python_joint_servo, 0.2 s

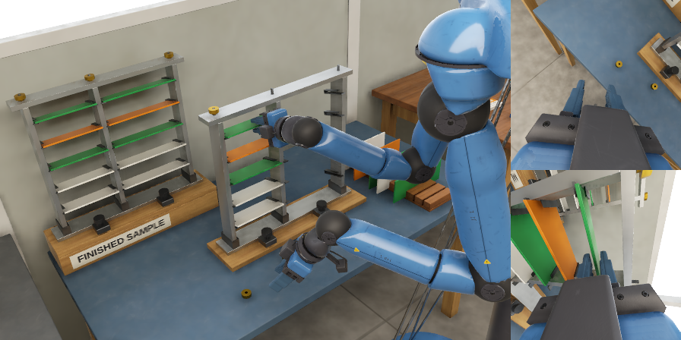R joints -32 12 110 -61 -75 -40, 610 -111 415, 84 -48 -26, 22 -13 97, 18. L joints 3 -24 129 0 -69 5, 413 232 205, 59 3 -81, 12 -99 6, 42. Torso joints 679. Base. Camera 19 1063 1074, 39 -76 -52, -90 -42 -7
right.servo_j([-0.551, 0.216, 1.913, -1.068, -1.314, -0.690])
right.gripper.move(0.018)
left.servo_j([0.053, -0.419, 2.258, 0.006, -1.210, 0.084])
left.gripper.move(0.042)
torso.move(0.679)
base.move(0.000, 0.000, 0.000)

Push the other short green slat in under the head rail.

right.gripper.move(0.023)
